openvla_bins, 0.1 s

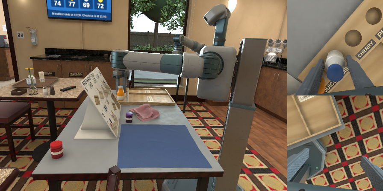R 270 -212 1548, -5 95 30, 42 -25 87, 128. L -167 -23 1356, -5 95 30, 59 -22 78, 54. Base. Camera 448, 5 -95 -30

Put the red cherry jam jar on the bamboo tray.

128 128 128 128 128 128 255 129 114 123 128 128 128 108 128 128 128
